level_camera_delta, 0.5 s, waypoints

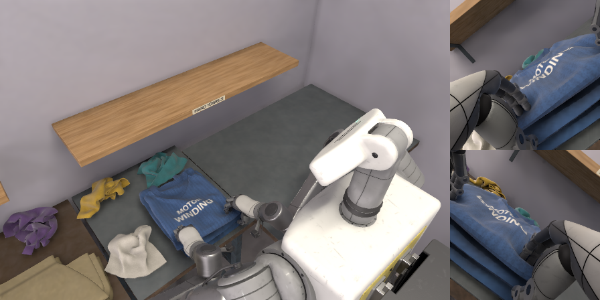R 35 1084 815, -26 93 25, -67 -36 64, 41, tips 14 22 134, 25 80 135, 7 80 135, -11 80 132. L -127 1082 695, -19 93 30, 50 36 -79, 40, tips 14 -23 134, 25 -80 135, 6 -80 135, -11 -80 132. Base. Camera 1139, 0 67 74, 100 0 0

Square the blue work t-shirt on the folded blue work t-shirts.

R500501500500500500501t500500500i501500500m499500500r500499500 L499505501501500500502t499503501i500500500m501502501r500500500 B500500500
